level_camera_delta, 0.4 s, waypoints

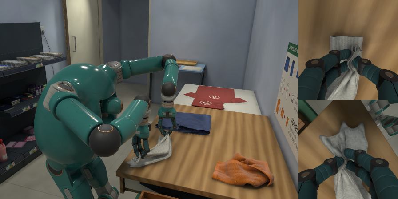R -23 567 912, -1 100 1, -59 -1 81, 0, tips 0 -15 146, 12 1 147, -12 2 147. L 101 567 1115, -1 100 0, 100 1 -7, 0, tips 0 13 146, 12 -3 147, -12 -2 147. Base. Camera 1476, 1 33 94, 100 -3 0

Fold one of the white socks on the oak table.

R500509501500500500501t500513495i500491495m500490495 L498509499500500500501t500486494i500509496m500511495 B500500500
